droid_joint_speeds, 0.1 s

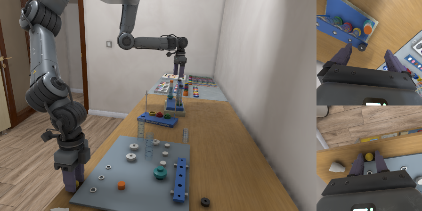R joints -31 15 36 70 -40 -42 3, 81 -524 19, 0 0 -100, -1 100 0, 34. L joints -14 -6 25 112 3 -97 -4, 310 386 222, 0 0 -100, -42 91 0, 94. Torso joints 710. Base. Camera 375 -958 428, -13 94 -31, 99 16 6

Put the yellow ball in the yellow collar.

[-0.01, 0.00, 0.01, 0.02, -0.01, -0.01, 0.01, 0.67, 0.00, 0.00, 0.00, 0.00, 0.00, 0.00, 0.00, 0.00, 0.000, 0.000, 0.000, 0.00]
